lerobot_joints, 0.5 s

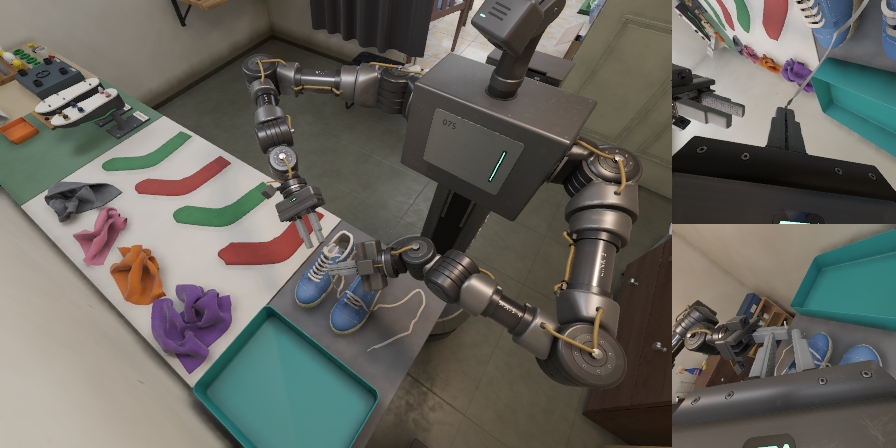R joints 95 64 -100 125 -18 2 -58, 523 -164 282, 41 82 -40, 65 -57 -51, 24. L joints 79 21 -87 117 -26 -42 -49, 535 -95 234, 53 -75 -39, 55 66 -51, 1. Torso joints 720. Base. Camera 767 147 920, -41 -39 -83, -65 76 -4
{"right_j1.pos": 95.4, "right_j2.pos": 63.5, "right_j3.pos": -99.8, "right_j4.pos": 125.0, "right_j5.pos": -18.1, "right_j6.pos": 2.0, "right_j7.pos": -58.3, "right_grip.pos": 21, "left_j1.pos": 78.6, "left_j2.pos": 20.8, "left_j3.pos": -87.2, "left_j4.pos": 116.8, "left_j5.pos": -25.8, "left_j6.pos": -41.8, "left_j7.pos": -49.2, "left_grip.pos": 1, "t1.pos": 720.4, "forward.pos": 0.0, "left.pos": 0.0, "turn_left.pos": 0.0}

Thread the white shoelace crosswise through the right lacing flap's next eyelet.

{"right_j1.pos": 93.1, "right_j2.pos": 67.7, "right_j3.pos": -100.6, "right_j4.pos": 126.2, "right_j5.pos": -16.9, "right_j6.pos": 3.6, "right_j7.pos": -62.0, "right_grip.pos": 12, "left_j1.pos": 79.5, "left_j2.pos": 19.3, "left_j3.pos": -86.5, "left_j4.pos": 116.1, "left_j5.pos": -30.8, "left_j6.pos": -42.6, "left_j7.pos": -39.5, "left_grip.pos": 0, "t1.pos": 720.4, "forward.pos": 0.0, "left.pos": 0.0, "turn_left.pos": 0.0}
